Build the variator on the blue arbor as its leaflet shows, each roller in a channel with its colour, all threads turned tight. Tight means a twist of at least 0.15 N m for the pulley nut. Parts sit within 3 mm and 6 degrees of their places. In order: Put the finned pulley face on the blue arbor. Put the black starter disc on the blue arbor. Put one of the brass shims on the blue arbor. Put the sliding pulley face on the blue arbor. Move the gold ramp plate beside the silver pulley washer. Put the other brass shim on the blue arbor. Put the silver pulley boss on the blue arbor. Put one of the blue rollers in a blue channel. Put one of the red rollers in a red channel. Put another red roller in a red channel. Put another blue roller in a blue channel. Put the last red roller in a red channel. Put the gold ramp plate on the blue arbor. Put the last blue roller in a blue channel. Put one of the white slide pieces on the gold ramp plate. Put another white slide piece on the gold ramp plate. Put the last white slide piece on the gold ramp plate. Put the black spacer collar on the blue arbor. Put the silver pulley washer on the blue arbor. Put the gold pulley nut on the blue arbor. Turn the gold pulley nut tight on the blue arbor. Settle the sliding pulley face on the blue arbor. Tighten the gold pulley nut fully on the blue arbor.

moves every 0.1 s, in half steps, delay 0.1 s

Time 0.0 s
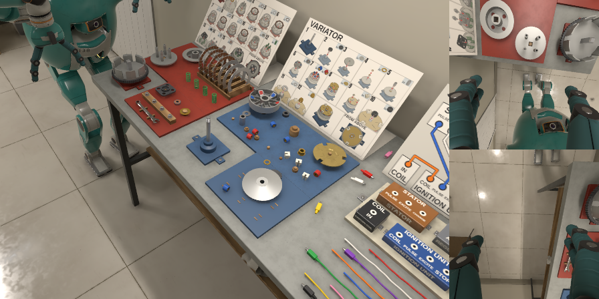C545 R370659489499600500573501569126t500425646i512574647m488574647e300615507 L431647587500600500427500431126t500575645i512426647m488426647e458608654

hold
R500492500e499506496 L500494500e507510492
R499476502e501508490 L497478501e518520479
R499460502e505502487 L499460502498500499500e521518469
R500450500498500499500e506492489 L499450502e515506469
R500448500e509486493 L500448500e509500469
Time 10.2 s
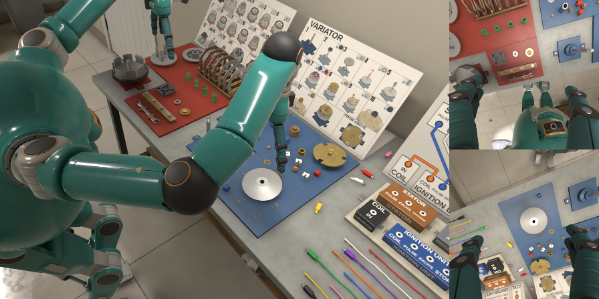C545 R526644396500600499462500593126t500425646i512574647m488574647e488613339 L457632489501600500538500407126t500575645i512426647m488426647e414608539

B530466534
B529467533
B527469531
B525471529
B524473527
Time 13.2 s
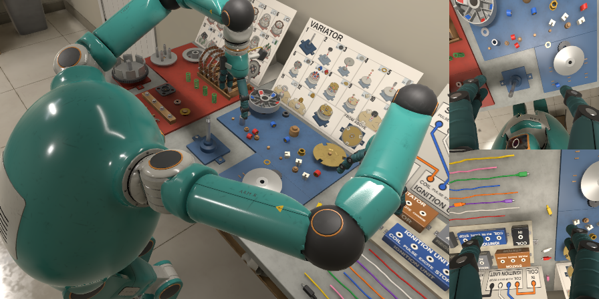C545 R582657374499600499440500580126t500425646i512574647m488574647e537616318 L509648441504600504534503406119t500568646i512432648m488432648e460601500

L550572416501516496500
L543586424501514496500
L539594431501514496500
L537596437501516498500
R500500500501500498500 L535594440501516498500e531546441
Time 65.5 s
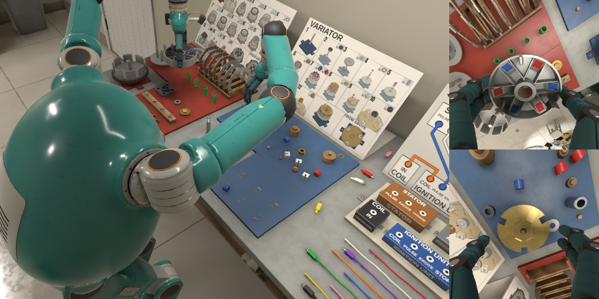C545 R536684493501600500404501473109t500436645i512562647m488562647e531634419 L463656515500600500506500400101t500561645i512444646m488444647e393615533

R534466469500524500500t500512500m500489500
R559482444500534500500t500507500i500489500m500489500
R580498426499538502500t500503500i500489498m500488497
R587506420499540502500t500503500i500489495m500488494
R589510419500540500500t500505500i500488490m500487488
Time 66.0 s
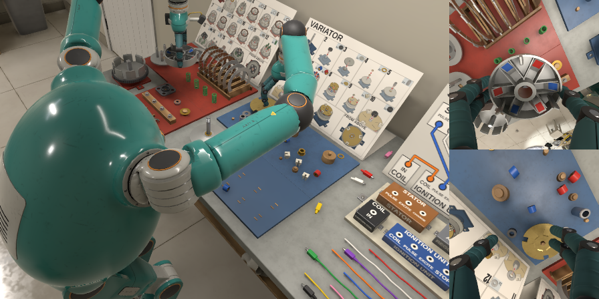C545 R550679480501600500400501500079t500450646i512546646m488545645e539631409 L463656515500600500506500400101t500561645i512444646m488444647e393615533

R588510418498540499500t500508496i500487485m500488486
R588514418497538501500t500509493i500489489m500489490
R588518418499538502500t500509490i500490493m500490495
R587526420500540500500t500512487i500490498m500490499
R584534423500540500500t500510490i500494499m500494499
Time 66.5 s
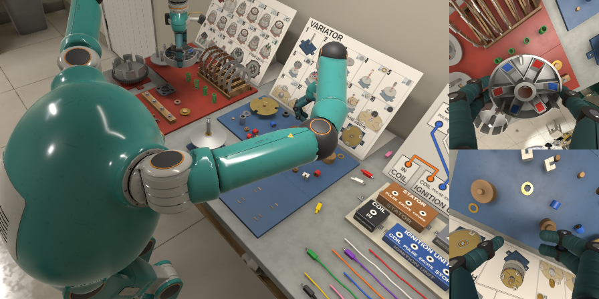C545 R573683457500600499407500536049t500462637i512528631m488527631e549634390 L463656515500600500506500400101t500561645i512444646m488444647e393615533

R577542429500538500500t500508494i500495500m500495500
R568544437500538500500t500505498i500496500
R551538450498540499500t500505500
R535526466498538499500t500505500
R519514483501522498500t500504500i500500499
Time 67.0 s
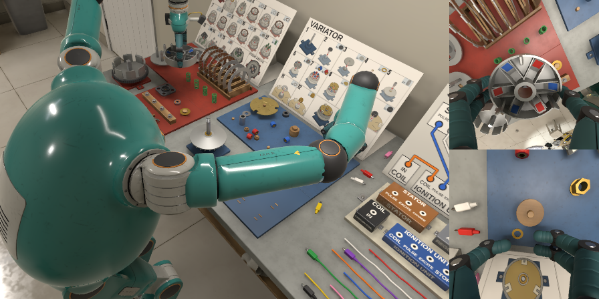C545 R591693441499600498426501568030t500474629i512520631m488521631e552638378 L463656515500600500506500400101t500561645i512444646m488444647e393615533

Rt500505499i500499499m500498499
Rt500500501i500499500m500499500
R500498500500500500500t500501500i500498500m500498499
Rt500501501i500500501m500501500
R500500500t500502500m500501500
R499508502
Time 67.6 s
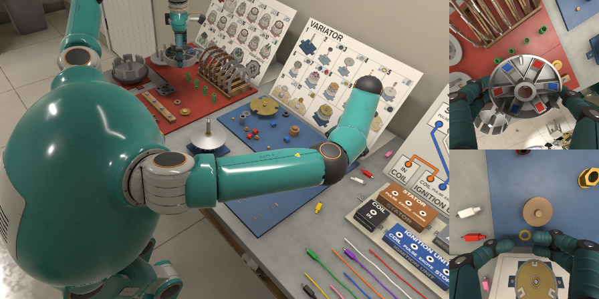C545 R592694439500600499431501572025t500478630i512519630m488519630e553639377 L463656515500600500506500400101t500561645i512444646m488444647e393615533

R499518502
R500522500
R500520500
R500516500
R500512500
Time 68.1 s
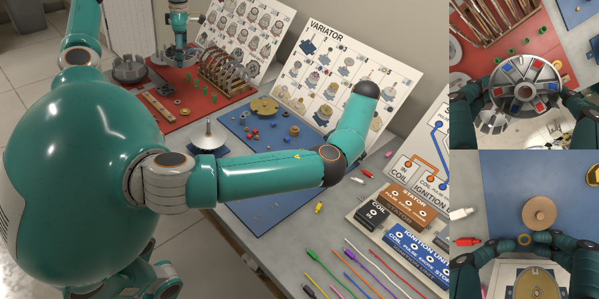C545 R592699440500600499431501572024t500479630i512519631m488520630e553641377 L463656515500600500506500400101t500561645i512444646m488444647e393615533

hold
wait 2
Rt500505500i500495500m500495500
R500502500
Ri500495500
Rt500503500i500495500m500495500
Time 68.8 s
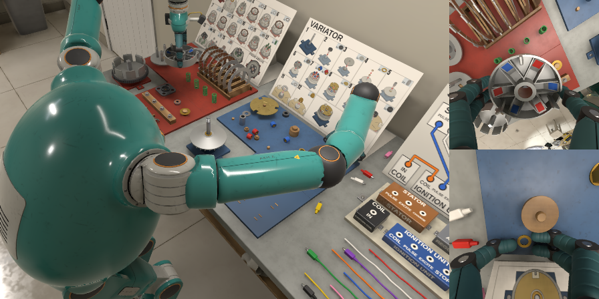C545 R592700440500600499431501572018t500482629i512516631m488517630e553642377 L463656515500600500506500400101t500561645i512444646m488444647e393615533

Ri500495500m500495500
Rt500503500i500495500m500495500
Rt500499500i500500499m500500499
Rt500502498i500499498m500499498
Ri500498498m500498498
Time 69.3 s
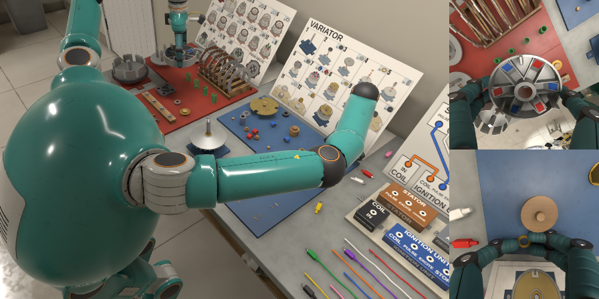C545 R592699440500600499431501572012t500484630i512512631m488513631e553642377 L463656515500600500506500400101t500561645i512444646m488444647e393615533

Rt500503498i500497499m500497499
Rt500503499
hold
hold
R498480499500496500500
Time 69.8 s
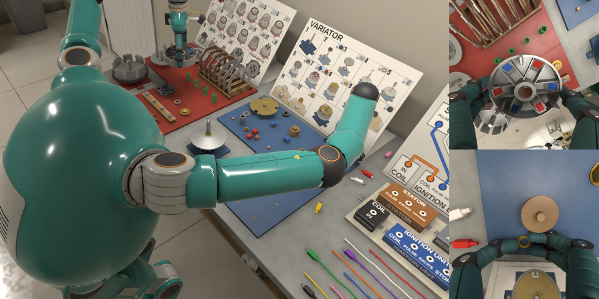C545 R592700440500600499431501572012t500484629i512513630m488514630e553642377 L463656515500600500506500400101t500561645i512444646m488444647e393615533

R492458499500490500500
R463440502500482500500
R431436504500474500500
R410434505500470500500
R397436505499470502500
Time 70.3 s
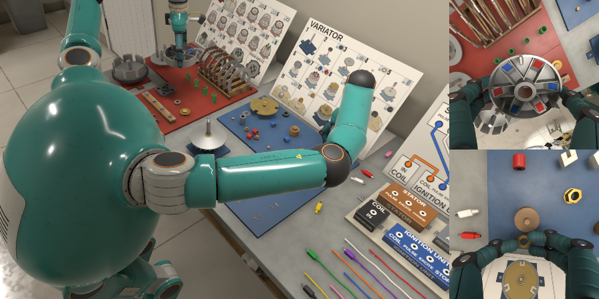C545 R585689440500600499422501563012t500484630i512512630m488513630e553637373 L463656515500600500506500400101t500561645i512444646m488444647e393615533

R388444506499470502500
R384450506499470502500
R380460505499470502500
R377470506499470502500
R375478508499470502500e495478520
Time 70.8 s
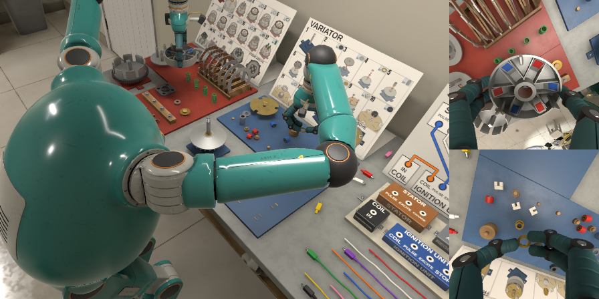C545 R555674442501600499408501539012t500484630i512512630m488513630e553631369 L463656515500600500506500400101t500561645i512444646m488444647e393615533

R373480507499470502500e492464523
R373482507499472502500e490468535
R373482507499470502500
R375486506499470502500
R377482508499470502500
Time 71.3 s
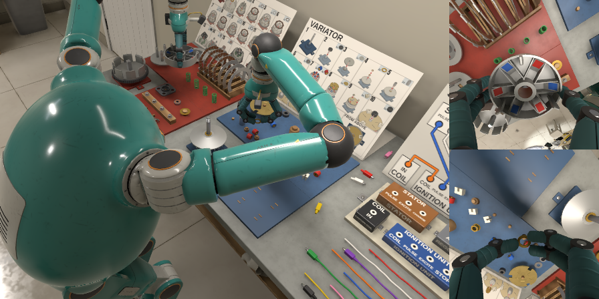C545 R521669444501600499401501512012t500484630i512512630m488513630e551624378 L463657515499600500506500400101t500561645i512444646m488444647e393615533

R382486506499470502500
R393488503499470502500
R421498502499472502500
R451508502499474502500
R478508501501482503500
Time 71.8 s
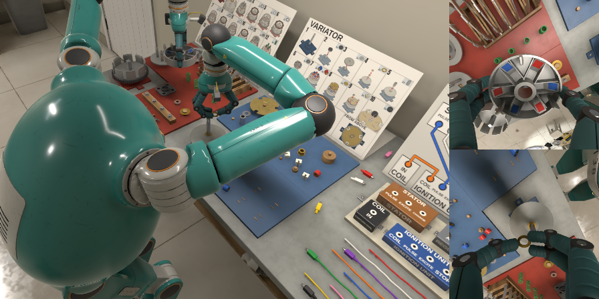C545 R492666445501600499401501484012t500484630i512512630m488513630e545621395 L463656515500600500506500400101t500561645i512444646m488444647e393615533

hold
R500500500
hold
hold
R500504500501500498500
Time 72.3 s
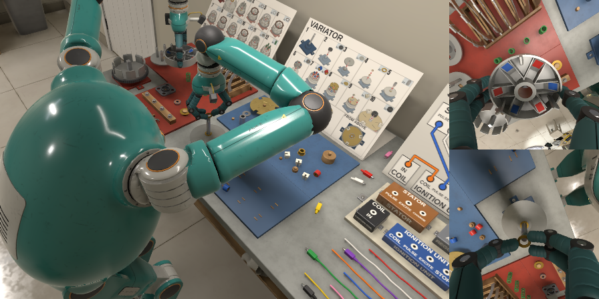C545 R489667445500600499403500476012t500484630i512512630m488513630e544622397 L463656515500600500506500400101t500561645i512444646m488444647e393615533

R498506499499500496500
R498508499
R500508500
R501508498
R501506498
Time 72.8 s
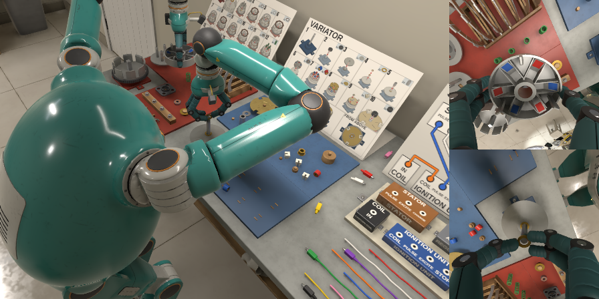C545 R489669446502600499403502476012t500484630i512512630m488513630e544622398 L463656515500600500506500400101t500561645i512444646m488444647e393615533

R500504500
hold
hold
hold
R499514497
R499528497
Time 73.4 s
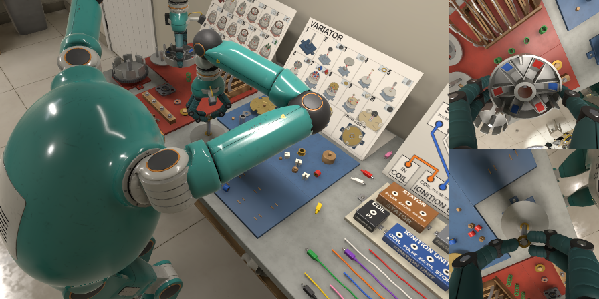C545 R489670445502600499403502476012t500484630i512512630m488513630e544623398 L463656515500600500506500400101t500561645i512444646m488444647e393615533

R500540500
R500546500
R501546498502500501500
R499538497
R498526499
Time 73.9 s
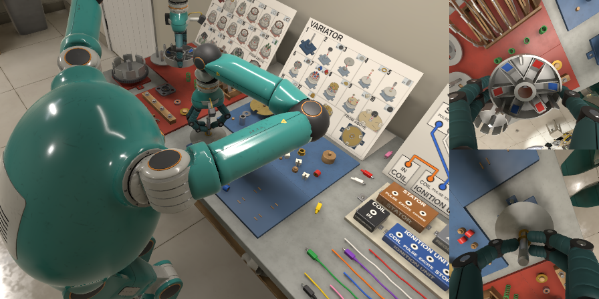C545 R489680445502600499403502476012t500484630i512512630m488513630e545629398 L463656515500600500506500400101t500561645i512444646m488444647e393615533

R500516500
R501508498
hold
hold
Rt500503498i500499499m500498499
Rt500501500i500499500m500499500
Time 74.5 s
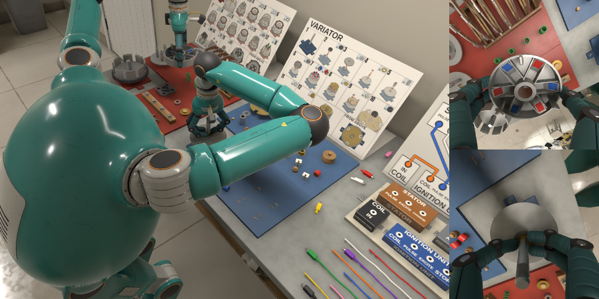C545 R489684445502600500403502476012t500484630i512512630m488513630e545631398 L463656515500600500506500400101t500561645i512444646m488444647e393615533

Rt500499500i500501500m500501500
R500498500t500498500i500502500m500502500
R500480500t500496500i500504500m500504500
R500458500t500492500i500509500m500508500
R500432500t500494500i500509500
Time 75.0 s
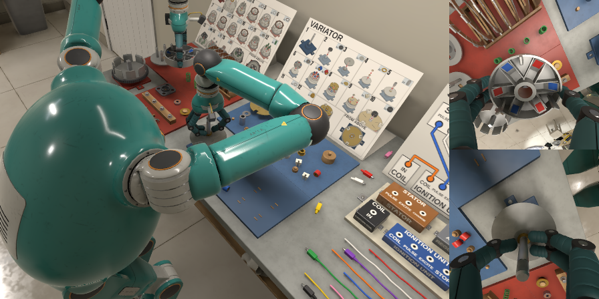C545 R489681445502600500403502476017t500481630i512514630m488516630e545630398 L463656515500600500506500400101t500561645i512444646m488444647e393615533

R504416506
R526424528m500503500e493452495
R551448556e490456499
R566486572e492478504
R573522578500500500500
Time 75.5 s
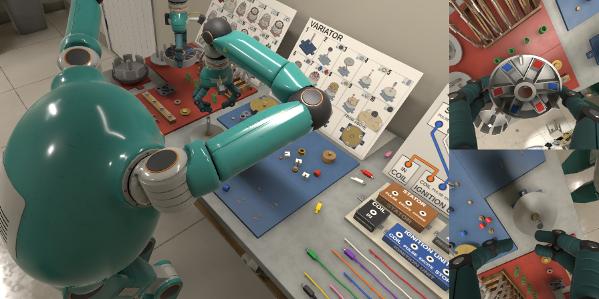C545 R497664453502600500403501477030t500476630i512522630m488522631e543619397 L463656515500600500506500400101t500561645i512444646m488444647e393615533

R570552573
R564568566500500500500
R553576556502500501500
R542580544
R529566531
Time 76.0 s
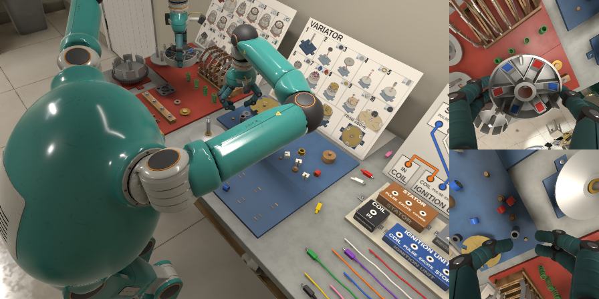C545 R514679471500600499403500477030t500476630i512523630m488523631e542626402 L463656515500600500506500400101t500561645i512444646m488444647e393615532

R520548522
R509524511
R501510503500500500500
hold
hold
R500512500
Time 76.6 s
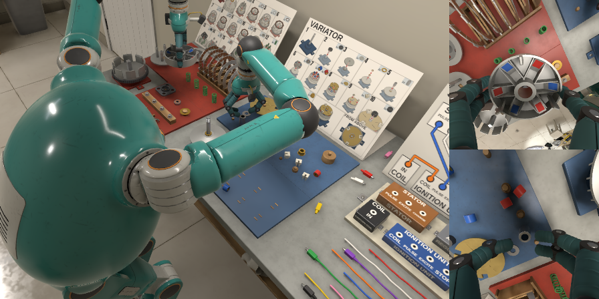C545 R517688475500600499403500476030t500476630i512523630m488523631e541632405 L463656515500600500506500400101t500561645i512444646m488444647e393615532

R500524500
R500530500
R500528500
R500522500
R500514500
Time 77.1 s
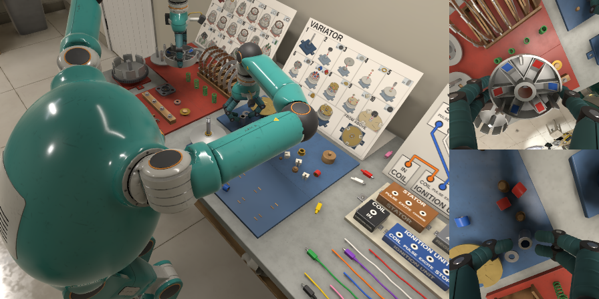C545 R517694475500600499403500476030t500476630i512523630m488523631e542635405 L463656515500600500506500400101t500561645i512444646m488444647e393615532

hold
R498502499
hold
R500500500
Rt500506500i500496500m500496500
